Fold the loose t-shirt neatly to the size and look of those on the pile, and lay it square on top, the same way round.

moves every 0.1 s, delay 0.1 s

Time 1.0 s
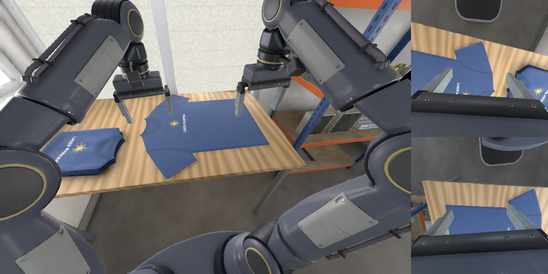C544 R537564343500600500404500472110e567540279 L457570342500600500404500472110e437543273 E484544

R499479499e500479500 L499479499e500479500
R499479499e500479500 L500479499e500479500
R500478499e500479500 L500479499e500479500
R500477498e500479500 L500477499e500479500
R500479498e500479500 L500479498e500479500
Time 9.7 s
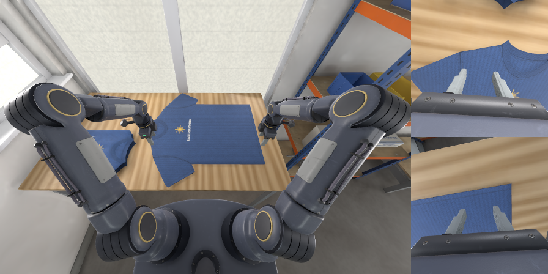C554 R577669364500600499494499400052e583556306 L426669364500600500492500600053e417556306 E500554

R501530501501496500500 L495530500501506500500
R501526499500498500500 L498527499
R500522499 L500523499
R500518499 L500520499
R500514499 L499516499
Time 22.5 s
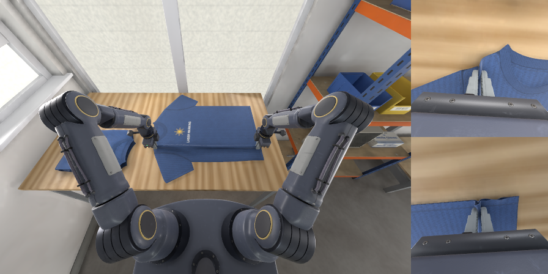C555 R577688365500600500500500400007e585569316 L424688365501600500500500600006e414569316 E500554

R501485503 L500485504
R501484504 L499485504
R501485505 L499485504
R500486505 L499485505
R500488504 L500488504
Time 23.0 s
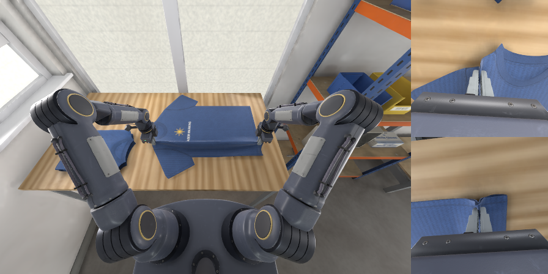C554 R578680368500600500500500400004e585565314 L423680367501600500500500600004e414565314 E500554

R501489503 L499490503
R501493502 L499493502
R500495501 L499495502
hold
R500499500 L500499499
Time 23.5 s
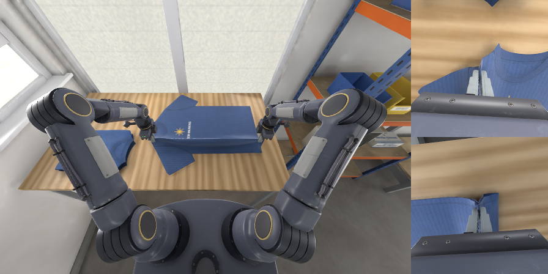C555 R578676370500600500500500400004e584564313 L423676369501600500500500600004e415564313 E500554

hold
hold
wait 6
R500497500501499499500 L499498499
R501495501 L499496500501500501500
R501493501 L500493502
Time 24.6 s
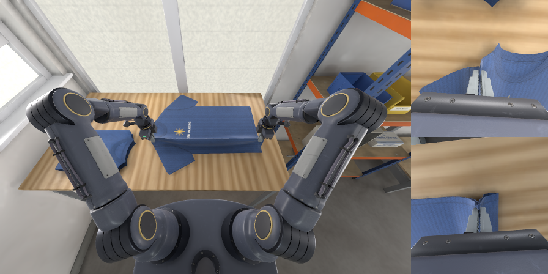C555 R578676370500600500500500400004e584563312 L423676369500600500500500600004e415564312 E500554

R500491502 L500491503
R500489504 L500489504
R500487506 L500487506
R500484507 L500483507
R500482507 L499481507
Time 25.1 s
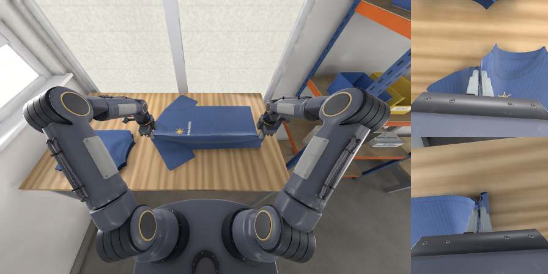C555 R578670372501600500500500400004e584562311 L423670372500600501500499600004e415562311 E500554

R501480508 L499480508
R501478509 L500479509
R500477509 L500477510
R500477509 L499477510
R500476509 L499477509
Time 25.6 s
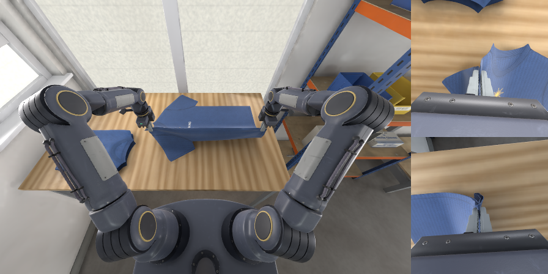C555 R578659378501600500500500400004e583560310 L423659377500600501500499600004e416560310 E500554

R500477510 L500477509
R501477509 L500477510
R501477509 L499477510
R500477510 L499477509
R500478509 L499477509
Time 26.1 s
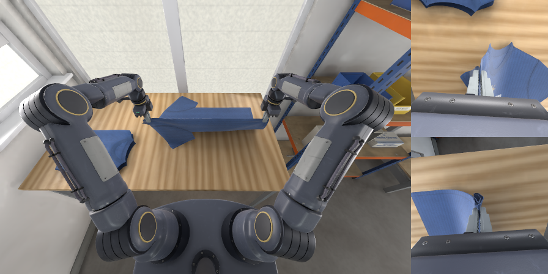C555 R578647383500600500500500400004e581559310 L423647383500600500500500600004e418559310 E500554

R500477509 L500477510
R501477509 L500477509
R501479509 L500479508
R500481508 L499481508
R500484506 L499484507
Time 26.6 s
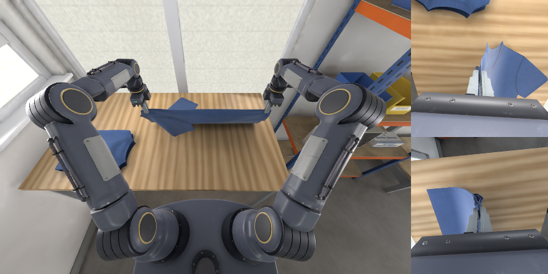C555 R578635389500600500500500400004e579559311 L423636388500600501500499600004e420559311 E500554

R500486505 L500486505
R501488504 L500488504
R500490503 L500490503
R500492502 L500492502
R500494501 L499494501
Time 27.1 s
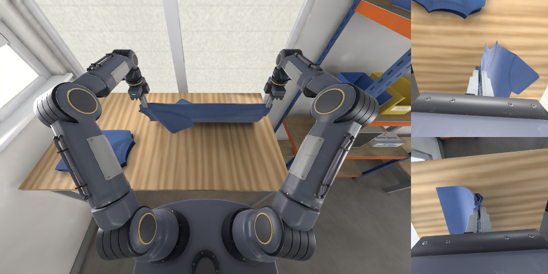C555 R578629392500600500501500400004e578560313 L423629391500600501500499600004e421560313 E500554

L499497500
hold
hold
hold
hold
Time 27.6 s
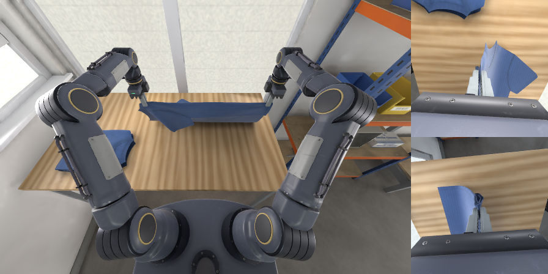C555 R578628392500600500501500400004e577561313 L423629392500600501500499600004e422560313 E500554

hold
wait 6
R500500497 L500500497
R500502495 L500502495
R501505493501501501500 L499504492
R501507490502501501500 L499506490501500500500
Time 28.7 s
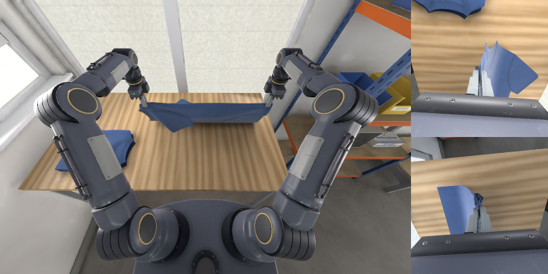C555 R578629391501600500501500400004e578560313 L423629391500600501500499600004e421560312 E500554

R500509487502500500500 L500509487502500500500
R500511485503499499500 L500511485503500500500
R501513483503500500500 L500513483503500500500
R501514482503500500500 L500514482503500500500
R500514483503500500500 L500514482503500500500
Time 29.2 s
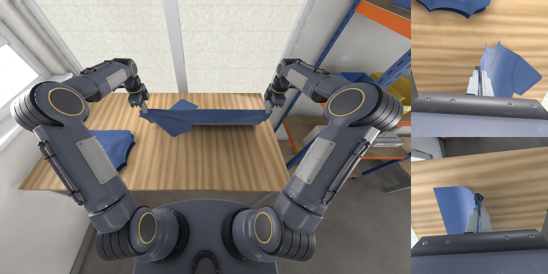C555 R578635385500600505500505400004e581555306 L423635384500600504500496600004e419555306 E500554

R500515483503500500500 L499515482503500500500
R500515483503500500500 L499515483504500500500
R500515482503500500500 L500515483504500500500
R500516482504500500500 L500515482503500500500
R501516483504500500500 L500515482503500500500
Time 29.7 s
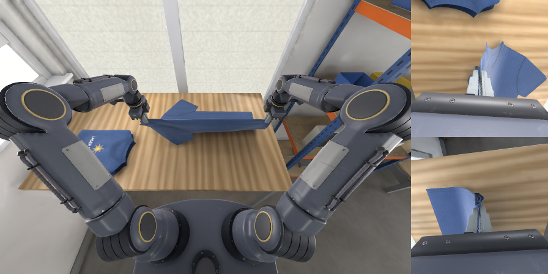C554 R578643376500599510500510401004e583551299 L423643376500599511500489599004e416551299 E500554

R501515484503500500500 L500515483504500500500
R500515483503500500500 L499515483504500500500
R500515483504500500500 L499515484503500500500
R500516483504500500500 L500516484503500500500
R500516484504500500500 L500516484504500500500
